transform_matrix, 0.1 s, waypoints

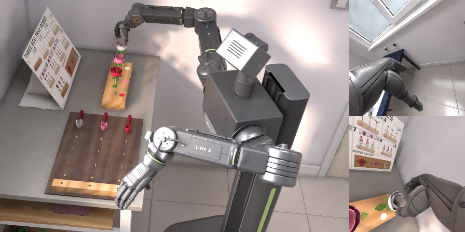R 291 -751 206, 0 0 -100, 36 -93 0, 46, tips 12 10 105, 20 68 105, 5 68 105, -8 34 54, -18 33 48. L 484 272 353, 0 0 -100, -94 -34 0, 81, tips 13 10 103, 18 -89 104, 3 -90 105, -11 -90 102, -24 -88 86. Base. Camera 726 1116 1402, -28 -71 -65, -95 29 10
right matrix: 0.934 0.357 0.002 0.291 0.357 -0.934 0.000 -0.751 0.002 0.000 -1.000 0.206; gripper: 0.046; thumb: 0.012 0.010 0.105; index: 0.020 0.068 0.105; middle: 0.005 0.068 0.105; ring: -0.008 0.034 0.054; little: -0.018 0.033 0.048
left matrix: 0.338 -0.941 -0.002 0.484 -0.941 -0.338 0.001 0.272 -0.001 0.002 -1.000 0.353; gripper: 0.081; thumb: 0.013 0.010 0.103; index: 0.018 -0.089 0.104; middle: 0.003 -0.090 0.105; ring: -0.011 -0.090 0.102; little: -0.024 -0.088 0.086
base: 0.000 0.000 0.000

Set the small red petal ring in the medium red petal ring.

right matrix: 0.933 0.360 0.002 0.291 0.360 -0.933 0.000 -0.751 0.002 0.001 -1.000 0.210; gripper: 0.045; thumb: 0.013 0.010 0.105; middle: 0.005 0.069 0.105; ring: -0.008 0.034 0.055; little: -0.018 0.033 0.049
left matrix: 0.336 -0.942 -0.003 0.483 -0.942 -0.336 -0.002 0.272 0.001 0.003 -1.000 0.353
